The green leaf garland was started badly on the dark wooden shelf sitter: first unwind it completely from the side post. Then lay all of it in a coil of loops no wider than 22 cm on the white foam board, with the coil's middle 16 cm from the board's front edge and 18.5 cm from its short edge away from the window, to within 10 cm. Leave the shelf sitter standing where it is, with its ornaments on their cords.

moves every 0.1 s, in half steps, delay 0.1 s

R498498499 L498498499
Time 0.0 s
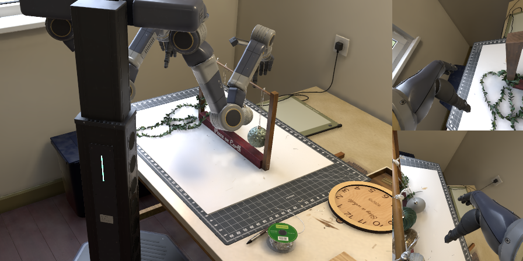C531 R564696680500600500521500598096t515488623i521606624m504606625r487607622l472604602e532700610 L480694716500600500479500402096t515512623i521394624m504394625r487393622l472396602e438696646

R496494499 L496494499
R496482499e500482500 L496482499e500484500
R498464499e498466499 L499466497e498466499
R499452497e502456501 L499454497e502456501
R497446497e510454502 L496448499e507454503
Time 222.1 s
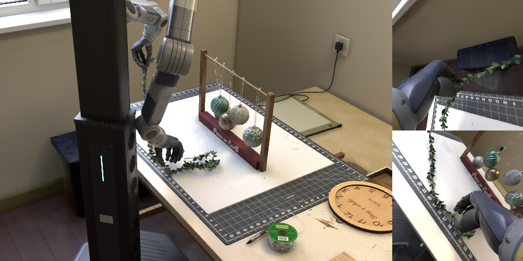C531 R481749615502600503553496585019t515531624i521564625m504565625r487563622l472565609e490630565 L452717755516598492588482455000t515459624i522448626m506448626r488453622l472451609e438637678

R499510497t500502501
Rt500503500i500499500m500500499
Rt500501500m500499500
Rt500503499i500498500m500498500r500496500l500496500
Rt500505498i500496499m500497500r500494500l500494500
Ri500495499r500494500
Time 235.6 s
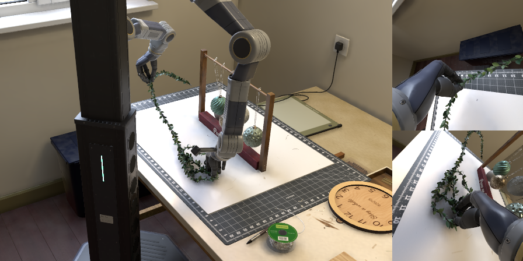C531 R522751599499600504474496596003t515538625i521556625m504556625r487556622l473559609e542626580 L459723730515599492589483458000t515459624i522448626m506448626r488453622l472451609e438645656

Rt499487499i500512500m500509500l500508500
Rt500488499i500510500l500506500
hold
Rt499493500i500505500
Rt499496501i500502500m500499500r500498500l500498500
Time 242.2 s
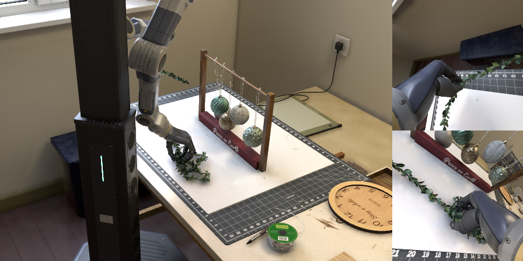C531 R493751627504600501593496535025t515523625i521562626m504565626r487566622l472567609e471635576 L459723730515599492589483459000t515459624i522448626m506448626r488453622l472451609e438645657

Rt500508499m500494499r500494500l500495500
Rt500508499m500494499r500494500l500495500
Ri500499500l500495500
Rt500505500m500498500
Rt500505500
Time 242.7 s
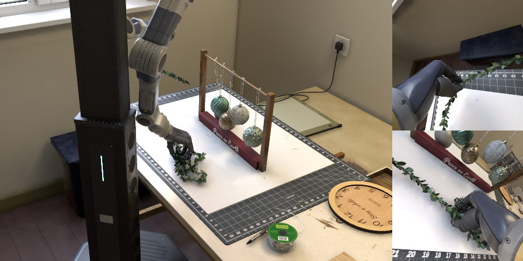C531 R493751627504600501593496535012t515530625i521557625m504556625r487558622l472560609e471635576 L459723730515599492589483459000t515459624i522448626m506448626r488453622l472451609e438645657

Rt500506500
Rt500504499i500498499r500495500l500496500
Rt500509498i500495499m500498500r500493500l500493500
Rt501513496i500492498m500496499r500493500
Rt501513496i500492498
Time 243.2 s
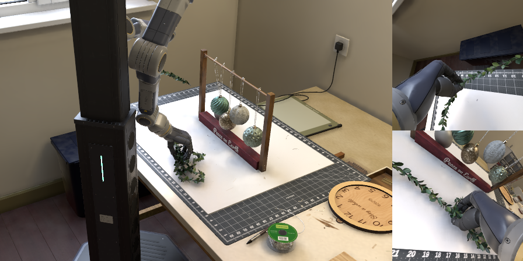C531 R493751627504600501593496535007t515534625i521556625m504555625r487553622l472554609e471635576 L459723730515599492589483459000t515459624i522448626m506448626r488453622l472451609e438645657

Rl501498500
Rt501508497r501498499
Rt501507498i499495498
Rt501505499i499496499m500499500
Rt501504499
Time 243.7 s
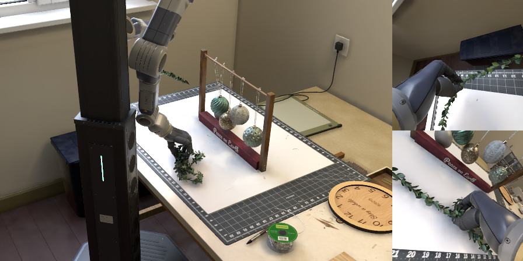C531 R493751627504600501593496535002t515536624i521555625m504553624r488550622l473551609e471635576 L459723730515599492589483459000t515459624i522448626m506448626r488453622l472451609e438645657

Ri500497499
Rt501503499r500498500l500499500
Rt500502499
Rt500502500
Rt500501500m500501500
Ri500498500
hold
R498500499
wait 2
R498500493500488500500 L498500493501500498500
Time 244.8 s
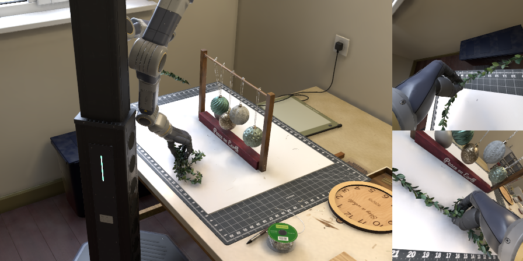C531 R493751627504600501593496535004t515535624i521554626m504554625r487549622l473550609e471635576 L459723730515599492589483459000t515459624i522448626m506448626r488453622l472451609e438645657

R501500487500474500500 L499500487501498498500
R504500480500464500500e557494469 L498502478499496497500
R505500476502456501500 L500502474499496497500
R506500474500448500500 L498502471499496497500
R505500472500444500500 L497502469499494497500
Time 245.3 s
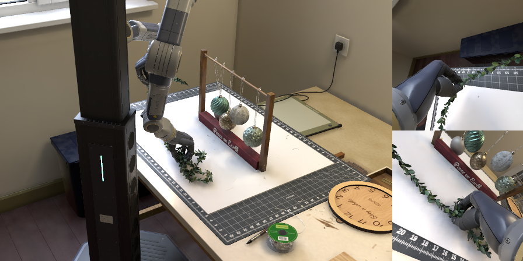C531 R494751623503600503578496563004t515535624i521554626m504554625r488549622l473550609e482634569 L459724725518598493590481461000t515459624i522448626m506448626r488453622l472451609e437646653

R505500470500438500500 L498504467499494497500
R507500466500432500500 L499504463497494497500
R508500464500428500500e622490507 L498506461498494495500
R510500465498424499500e624492523 L500506461500494496500
R511500466498422499500t500501500 L500506461499492497500
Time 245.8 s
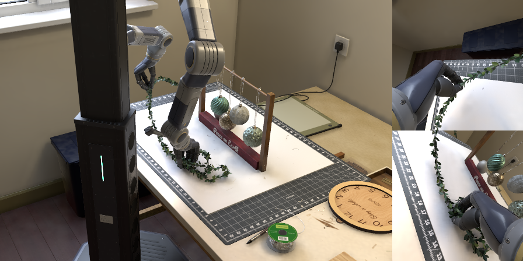C531 R496751614501600503524497597004t515535624i521554626m504554625r488549622l473550609e510630566 L459725715521597492592477467000t515459624i522448626m506448626r488453622l472451609e433649646

R511500466500420500500 L503504460498492495500
R511500466500422500500 L500504461498494495500
R511500466498424499500 L501504464498494495500
R511500468498426499500 L501506464497492497500
R512500470500430500500t500501500 L503506465499492497500e494502478
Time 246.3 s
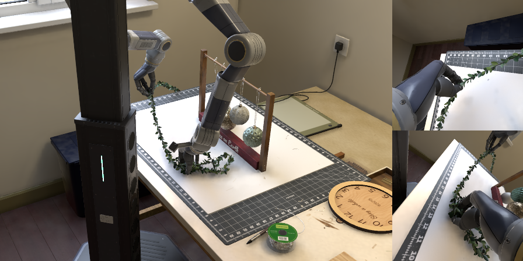C531 R500751604499600502451498587004t515535624i521554626m504554625r488549622l473550609e538629579 L460726705526596493593473473000t515459624i522448626m506448626r488453622l472451609e428651639

R511500472500434500500 L504504469500494496500
R510500476500440500500e543504571 L505504472500496496500
R509500478498448499500m500499500r500499499l500499500 L501504475499496497500
R507500481498454499500 L502502479499496497500
R506500485500462500500 L503502482499496497500
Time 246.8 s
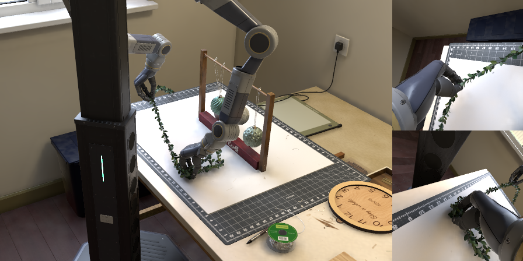C531 R503751598498600501411498546003t515536624i521554626m504554625r487549622l473550609e552629597 L462728697529595494593470479000t515459624i522448626m506448626r488453622l472451609e425652635

R503500486500470500500r500499500 L501502486
R502500490501484498500i500497499 L499500491
Rt500501500
R499500497500500500500
hold
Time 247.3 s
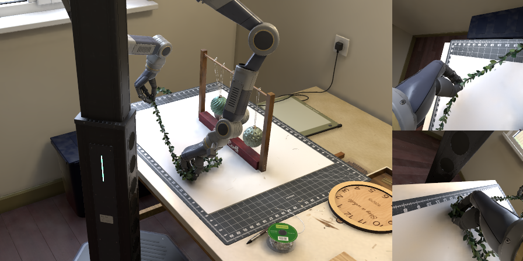C531 R504751596499600501405498530003t515536625i521555626m504553625r487548622l473549609e555629604 L462728694530595494593469480000t515459624i522448626m506448626r488453622l472451609e424652633

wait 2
Ri500498499l500501500
Rt500497500i500503500m500506501r499507500l499506501
Rt500492500i500510500m500512501r499518502l498517501
Rt500490500i500513500m500514501r499519500l499518500
Rt500491500i500511499m500510500r501514500l500512499
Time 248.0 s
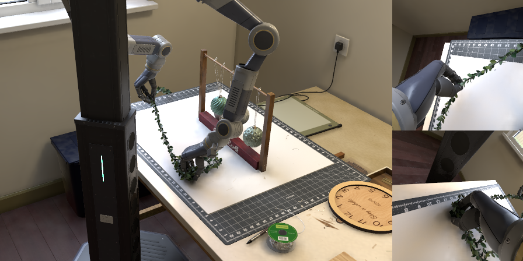C531 R504751595499600501404498530014t515532625i521561626m504561625r486559623l471560610e555629604 L462728695530595494593470480000t515459624i522448626m506448626r488453622l472451609e424652633

R497500501t500495500i499507499r501506498l501506499
Rt500498500i500502500l501504500
Rl501503500
R497498501i500499500r500501500
R497496503500504500500
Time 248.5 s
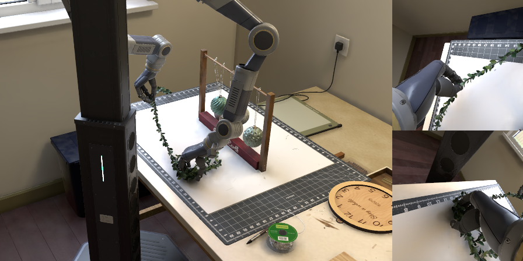C531 R504751596498600501405498530029t515525625i521569626m504568625r487568621l472570609e555629604 L462728695530595494593470480000t515459624i522448626m506448626r488453622l472451609e424652633

R499488504500510500500
R497476507500516500500
R494466509500518500500
R491456507500522500500
R491450505500532500500
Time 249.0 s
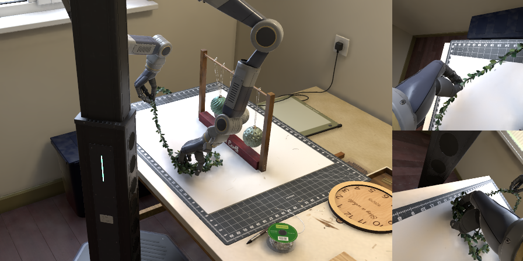C531 R503746597498600501408498540028t515525625i521569625m504568625r487569621l473571609e556625600 L462728695530595493593470480000t515459624i522448626m506448626r488453622l472451609e424652633

R494450504500550500500e490452427
R497454501500566500500e471456411
R498462499502576501500e448462402
R497472501503584499500e429472403
R497482501502590501500
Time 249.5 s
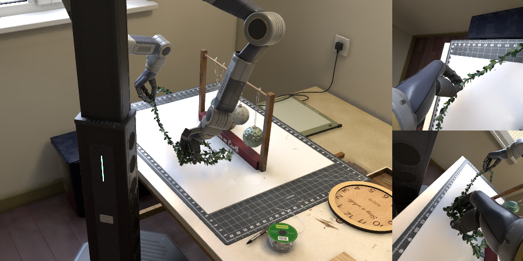C531 R503733598499600502447498585028t515525625i521569625m504568625r487569621l473571609e550613578 L462728694530595493593469480000t515459624i522448626m506448626r488453622l472451609e424652633

R499490502502594501500
R499496504501596498500
R497498503500594500500e378500443
R497500501500588500500
R499500504501582498500
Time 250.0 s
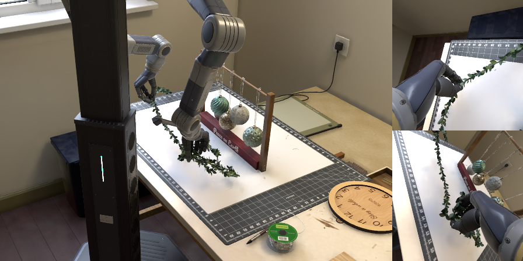C531 R503731599501600503534497594028t515525625i521569625m504568625r487569621l473571609e521610557 L462728694530595494593469480000t515459624i522448626m506448626r488453622l472451609e424652633

R500500504501574498500e392504485
R499500504500558500500
R499498502500530500500
hold
R498500499
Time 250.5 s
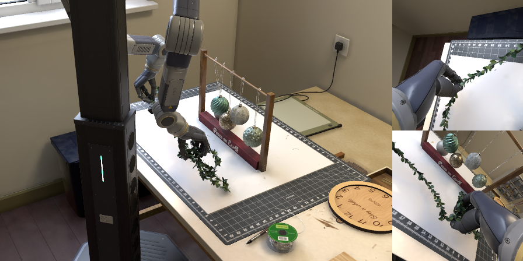C531 R503731599503600502576496565028t515525625i521569625m504568625r487569621l473571609e496610553 L462728694530595494593469480000t515459624i522448626m506448626r488453622l472451609e424653633

hold
hold
hold
R497500503
R499500504
hold
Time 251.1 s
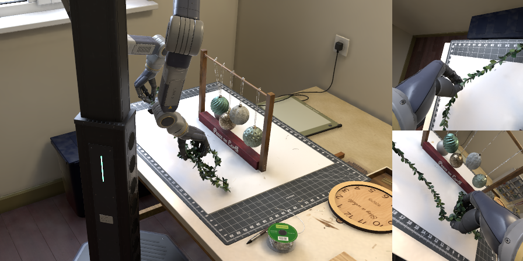C531 R503731600503600502576496565028t515525625i521569625m504568625r487569621l473571609e496610553 L462728694530595494593469480000t515459624i522448626m506448626r488453622l472451609e424653633

hold
hold
Rt500506500i500495500m500495500r500496500l500495500
hold
Rt500506500i500495500m500495500r500495500l500495500
Rt500505500i500495500m500494500r500495500l500495500
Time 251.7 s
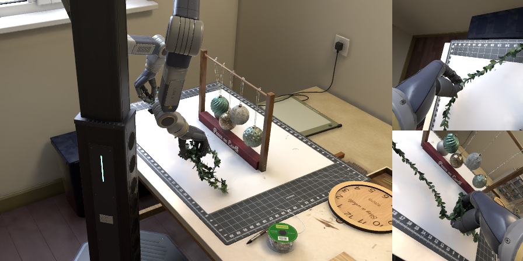C531 R503731600503600502576496565024t515527625i521567625m504566626r487567621l473568609e496611553 L462728694530595494593469480000t515459624i522448626m506448626r488453622l472451609e424653633

Rt500506500i500495500m500494500l500495500
Rt500506500i500495500m500494500r500495500l500495500
Rt500503499i500499499m500498499r500493500l500494500
Rt501507498i500496499m500497499r500491500l500493500
Rt501511496i500494498m500496498
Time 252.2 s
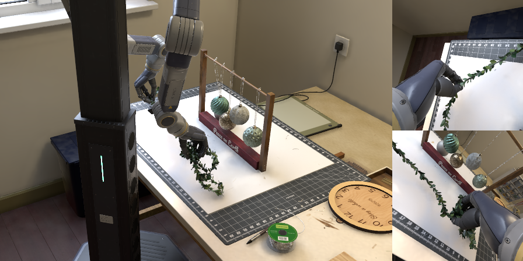C531 R503731600503600502575496565009t515535625i521559625m504558626r487559622l472560609e496611553 L462728694530595494593469480000t515459624i522448626m506448626r488453622l472451609e424653633

Rt501512496i500493498
R498502499i500495499
R498508499500494500500
R498512499500488500500
R500518500500484500500
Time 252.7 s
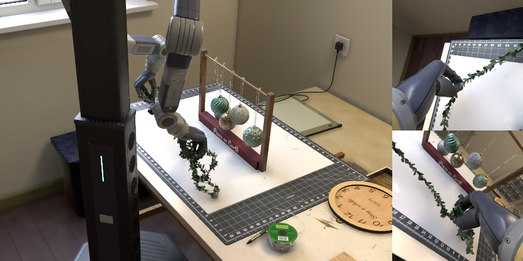C531 R503732600503600502575496566004t515538624i521556625m504558625r487553622l472554609e497611554 L462728694530595494593469480000t515459624i522448626m506448626r488453622l472451609e424653633

R501524498500478500500
R499526497500472500500
R499528497500468500500
R501530498500462500500
R500530496500456500500e564526528
